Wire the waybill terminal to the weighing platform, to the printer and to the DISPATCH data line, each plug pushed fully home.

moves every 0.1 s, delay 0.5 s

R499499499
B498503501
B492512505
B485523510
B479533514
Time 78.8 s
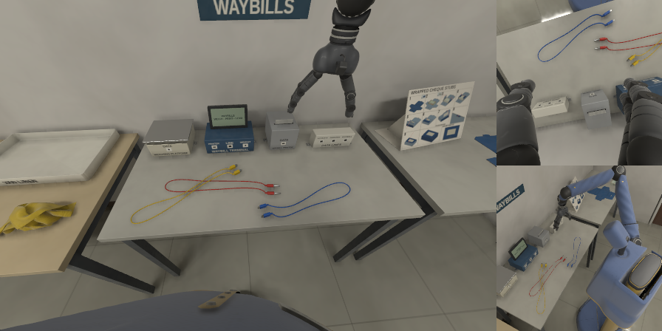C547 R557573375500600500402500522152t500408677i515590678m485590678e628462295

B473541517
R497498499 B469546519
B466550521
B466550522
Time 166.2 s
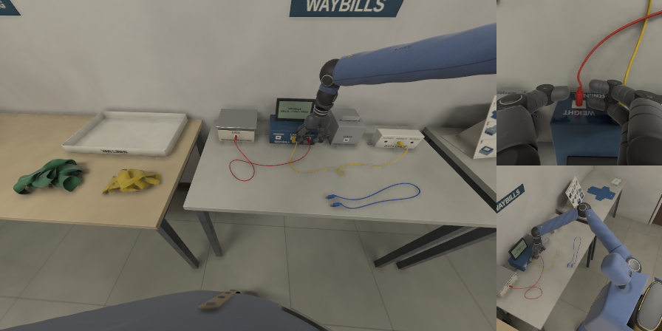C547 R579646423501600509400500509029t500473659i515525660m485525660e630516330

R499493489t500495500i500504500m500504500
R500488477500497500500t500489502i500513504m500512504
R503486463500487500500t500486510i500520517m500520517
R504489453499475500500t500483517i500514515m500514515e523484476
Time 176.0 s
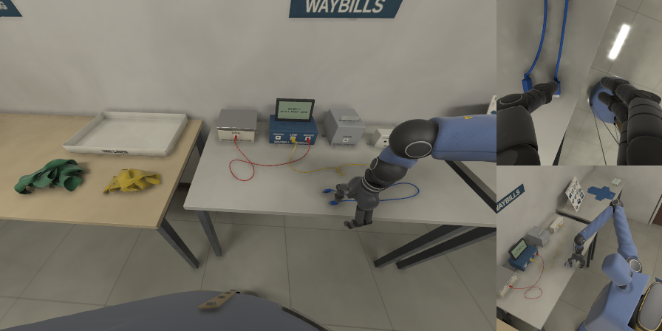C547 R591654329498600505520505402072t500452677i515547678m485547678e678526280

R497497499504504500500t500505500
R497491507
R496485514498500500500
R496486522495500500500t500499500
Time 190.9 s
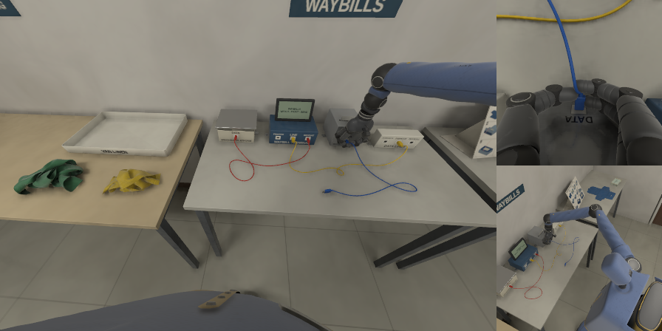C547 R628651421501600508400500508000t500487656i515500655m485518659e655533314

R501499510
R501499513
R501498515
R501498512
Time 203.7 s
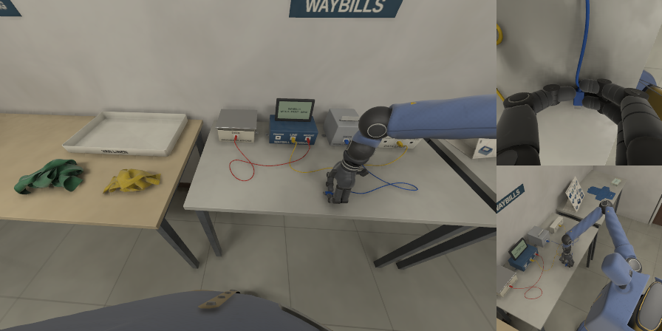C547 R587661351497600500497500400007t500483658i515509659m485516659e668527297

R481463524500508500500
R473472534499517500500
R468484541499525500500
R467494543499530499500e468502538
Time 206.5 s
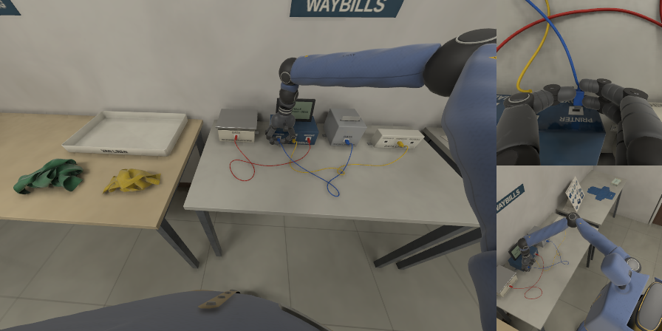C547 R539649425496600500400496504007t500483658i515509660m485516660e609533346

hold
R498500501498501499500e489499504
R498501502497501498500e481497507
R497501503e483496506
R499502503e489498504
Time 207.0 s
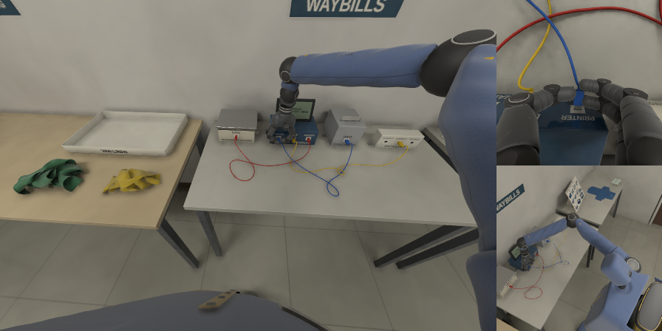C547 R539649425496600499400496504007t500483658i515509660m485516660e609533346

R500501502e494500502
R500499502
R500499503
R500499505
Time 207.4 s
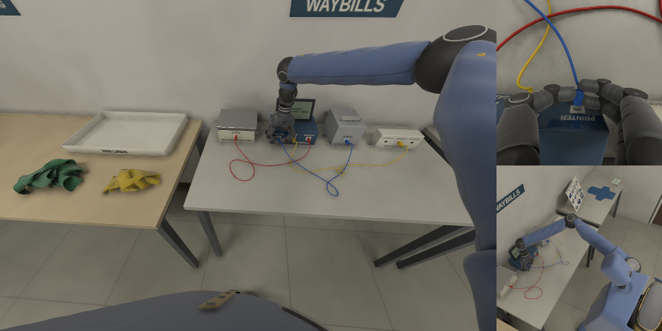C547 R539650426497600496400497505007t500483658i515509660m485516660e604531347

hold
hold
R500498508t500520488i500484490m500483491
R500498511t500521486i500483489m500482490
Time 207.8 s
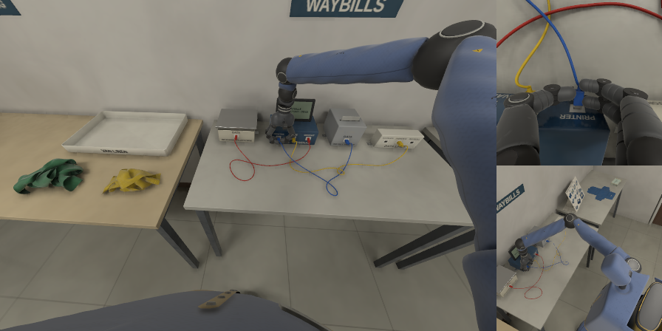C547 R539650427497600496400498505007t500483658i515509660m485516660e603530348

R500498510i500482489
Rm500481490
hold
R500499507
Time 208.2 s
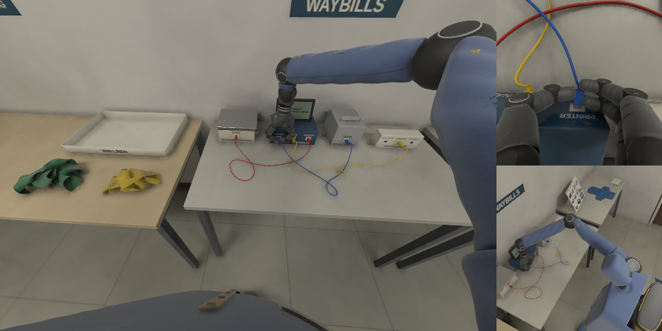C547 R539650428497600496400498505007t500483658i515509660m485516660e602530348

Rm500482490
R499499504t500515490i500490492m500487493
R499498500t500504497i500503498m500498498
Rt500495500i500512500m500505500
R499499500t500494501i500513501m500506500
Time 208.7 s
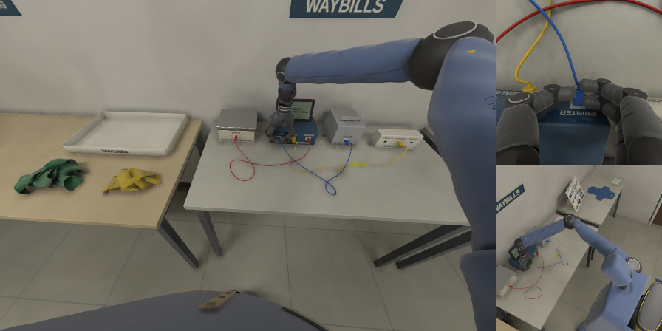C547 R539650430497600496400498504007t500483658i515509660m485515660e601531349

R498499498503502499500t500494501m500506501
R498499496507503498500i500504500m500506501
R499500495508502497500t500499500i500501500m500505501
R499500495507502498500m500502501
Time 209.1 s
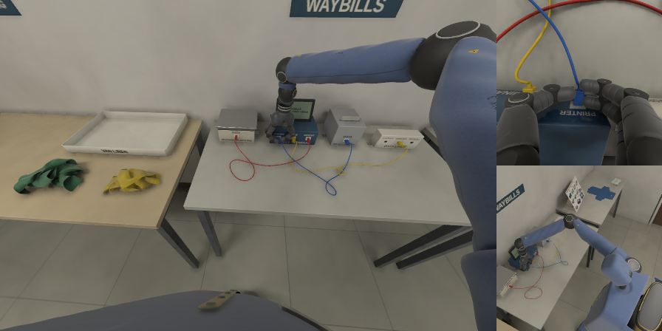C547 R539650429497600497400498504010t500482658i515512659m485517659e602530348

R498499497505501499500t500501500m500499500
R499499498
Rm500498500
hold
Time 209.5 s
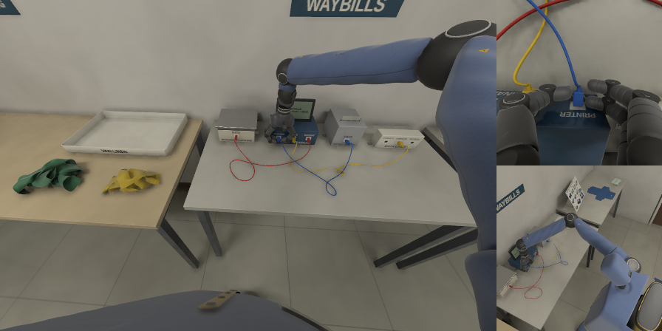C547 R539651428500600505400500507024t500476659i515522660m485523660e606530346

Rt500504500i500496500m500496500
Rt500505500i500495500m500495500
Ri500495500m500495500
Rt500503500i500495500m500495500
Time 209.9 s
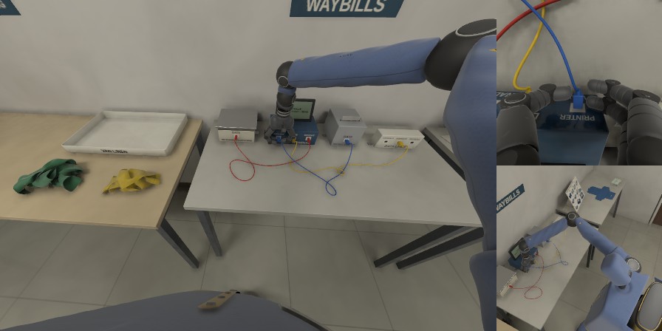C547 R539651427501600509400500508022t500477659i515522660m485522660e608529345

Rt500498500i500495500m500500499
Ri500495500
Ri500495500
Ri500495500
Ri500495500
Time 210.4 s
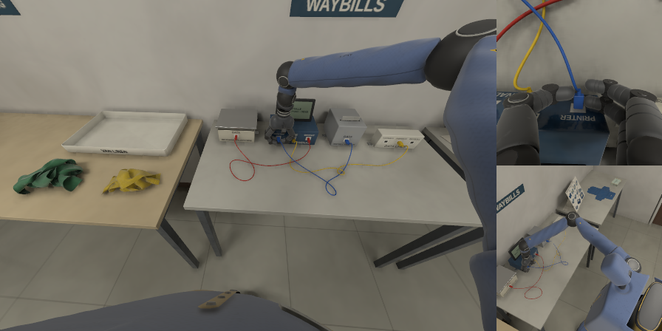C547 R539651427501600509400500508014t500481659i515517660m485518660e608529345

Rt500509496i500495497m500494498
Rt500517491i500490493m500487494
Rt500522487i500486490m500482491
hold
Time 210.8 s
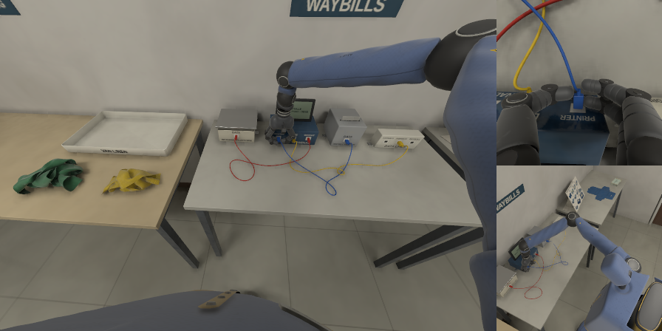C547 R539651427501600509400500508013t500479659i515512660m485518660e608529345

R498498500t500518489i500490494m500481491
Rt500518489
Ri500491495
R498498501m500480491
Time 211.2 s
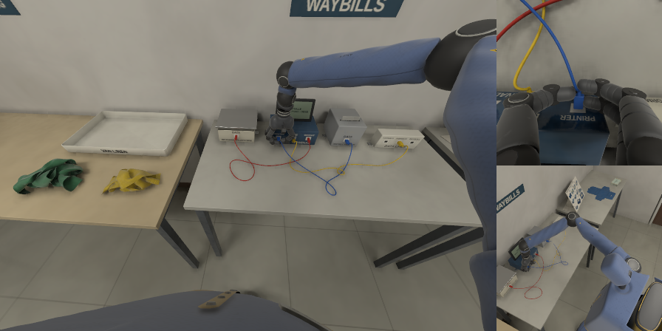C547 R539651427501600509400500508003t500485657i515504657m485517659e608529345

R498498503
R499498506t500519488m500479490
R500498509
R500498512
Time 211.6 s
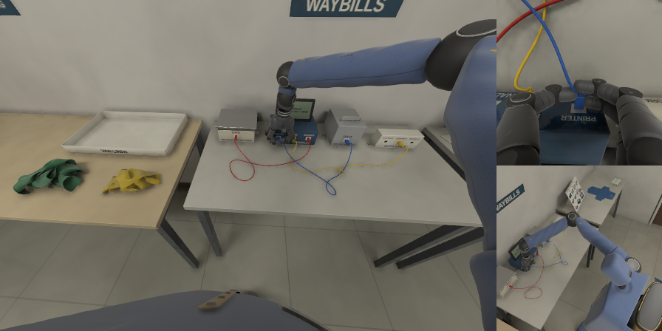C547 R539651427501600509400500508000t500486657i515500655m485518659e608529345

R501498515
R501498516
R500498509e494498502
R499498502
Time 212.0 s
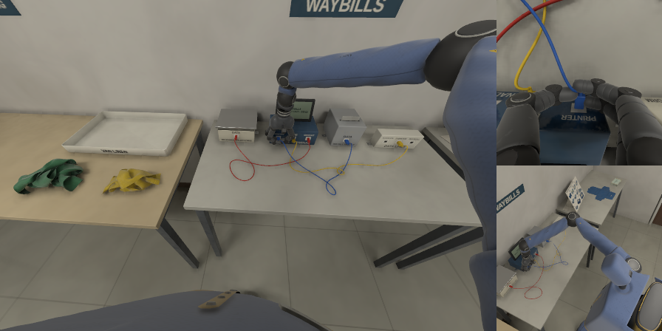C547 R539651428501600509400500507000t500486657i515500655m485518660e608530346

R499498501
hold
hold
R499498501
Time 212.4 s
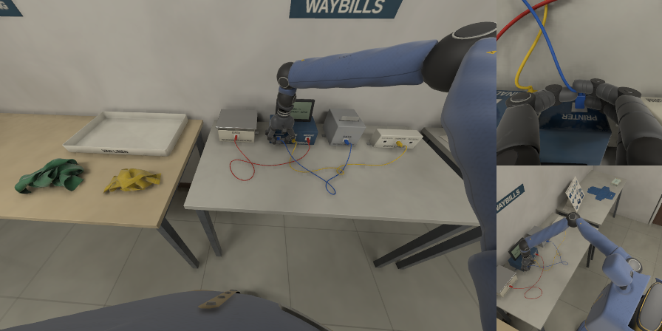C547 R540651429501599510400500507000t500486657i515499655m485518660e608530347

R498499500t500512492i500500498m500485493
Rt500498499i500514503m500497498
R499498500t500489502i500519504m500505500
R499492498t500487503i500519504m500507500
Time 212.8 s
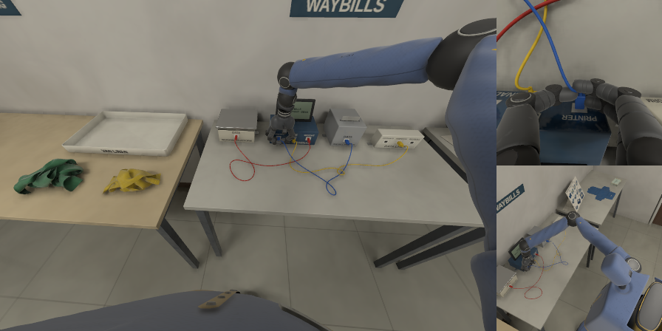C547 R540651428501600510400500507000t500486657i515499655m485518660e609529345

R499485496t500488502i500519503m500507500
R498481495t500496500i500510501m500503500
R498482495i500504500
R499489497
Rt500501500
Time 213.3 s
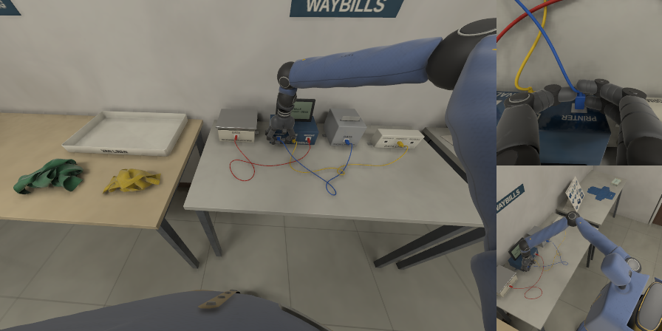C547 R540651427501600509400500508014t500480658i515513658m485521660e609528345

hold
R499499499
hold
hold
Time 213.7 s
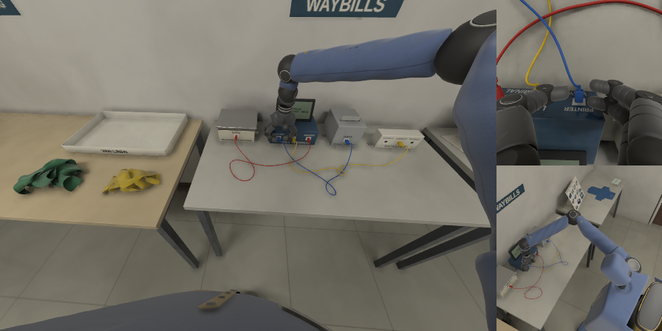C547 R539644426501600509400500508030t500473658i515525660m485525660e610525344

hold
R499498498
hold
hold
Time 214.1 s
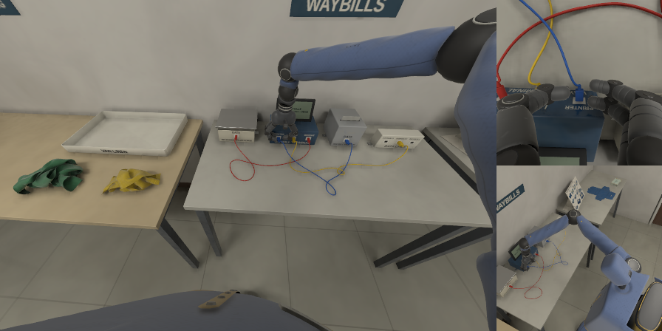C547 R540644425501600509400500508029t500474659i515525660m485525660e610525343

hold
R499494493t500491500i500508500m500508500
R498488485t500487506i500515509m500515509
R497482477t500487508e511488492
R496478471e511485491
R496476469e513487490
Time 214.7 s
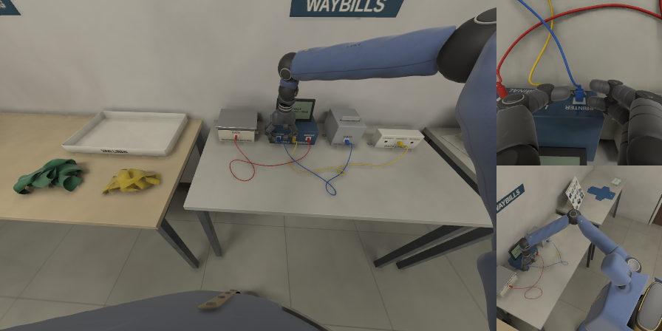C547 R540643425501600509400500508029t500474659i515525660m485525660e610525343

R496476469e512485489
R496477470e506473488
R496477471e504470487
R496481475e505481490
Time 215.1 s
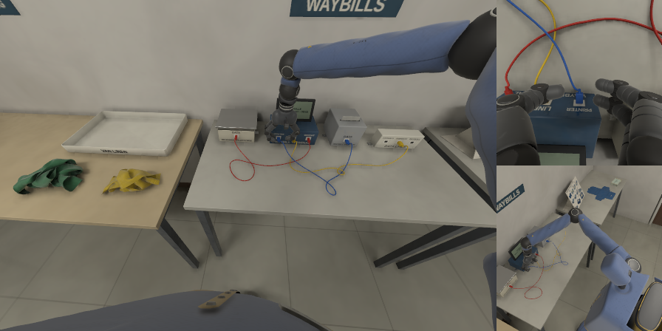C547 R539638417501600509400500508056t500461665i515539668m485539668e615519340

R498486482t500499500
R499492491t500499501
hold
hold
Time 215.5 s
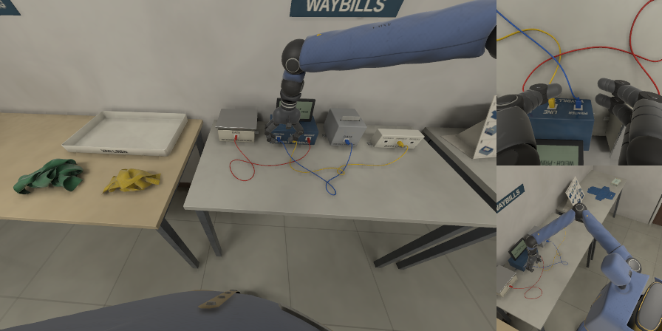C547 R538629404501600510400500508059t500459667i515540669m485540669e619508334

hold
hold
R499498498
hold
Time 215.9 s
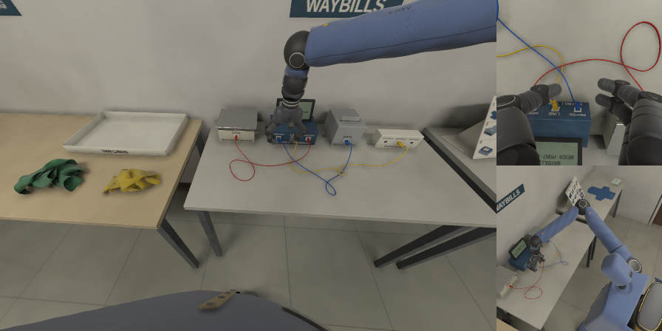C547 R537624398501600509400500508059t500458667i515540669m485540669e621505332

hold
hold
hold
hold
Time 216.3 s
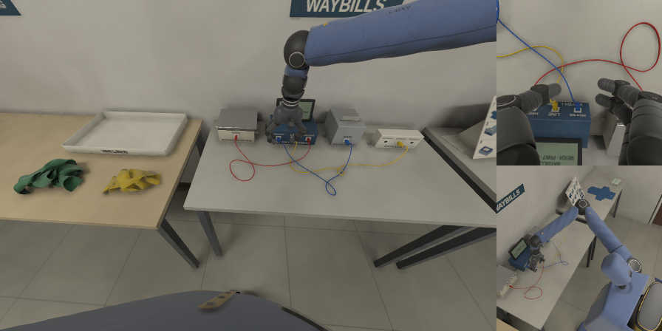C547 R537624398501600509400500508060t500458668i515540669m485540669e621505332

hold
hold
hold
hold
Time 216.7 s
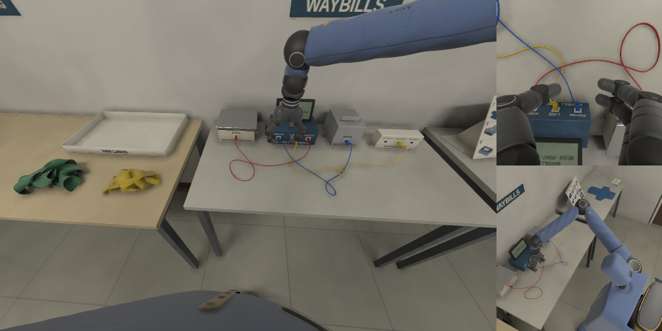C547 R537624398501600509400500508060t500458668i515540669m485540669e621505332

hold
hold
hold
hold
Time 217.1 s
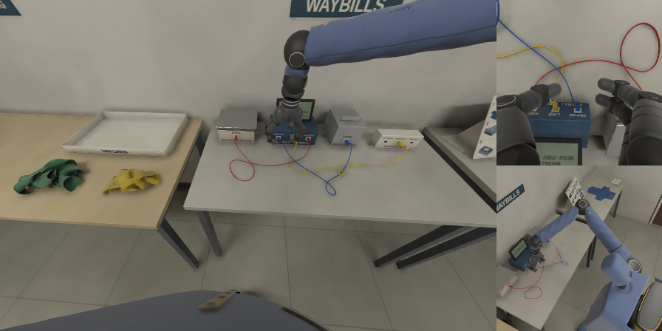C547 R537624398501600509400500508060t500458668i515540669m485540669e621505332

done
